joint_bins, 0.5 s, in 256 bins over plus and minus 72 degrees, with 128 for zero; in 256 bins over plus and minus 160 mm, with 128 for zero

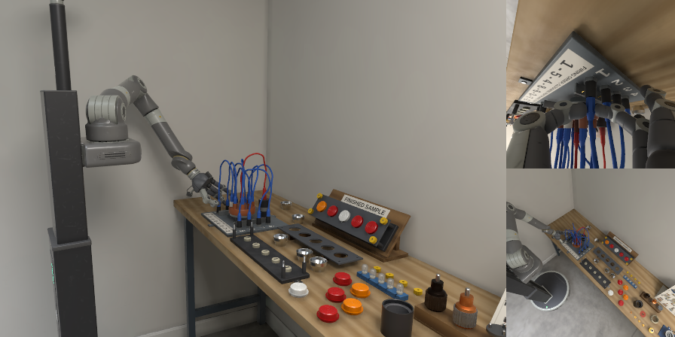R joints -64 72 -34 110 -57 18 60, 563 91 49, 46 -54 -71, 78 62 3, 9, tips 0 -17 156, 30 94 176, 0 15 159, -30 95 176. Torso joints 977. Base. Camera -228 -1531 558, 51 84 -18, 86 -51 1

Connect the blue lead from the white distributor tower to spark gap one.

125 124 128 131 128 131 127 22 128 122 130 128 128 128 128 137 131 128 128 128 129 128 128 128
